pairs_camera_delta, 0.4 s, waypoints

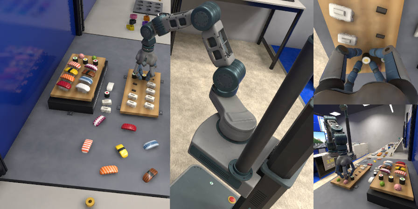R -66 -155 1366, -13 73 67, -61 -59 53, 37, tips 0 -28 157, 27 0 157, 0 28 157, -28 0 157. Base. Camera 1660, 13 -73 -67

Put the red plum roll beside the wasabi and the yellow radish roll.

position x=-30 y=-12 z=-44 rotation rx=+0.3 ry=-4.2 rz=+3.5 grip=+1 thumb thumb_x=+0 thumb_y=+0 thumb_z=+0 index index_x=+1 index_y=+0 index_z=+0 middle middle_x=+0 middle_y=-1 middle_z=+0 ring ring_x=-1 ring_y=+0 ring_z=+0 | base forward=+0 left=+0 turn_left=+0.0
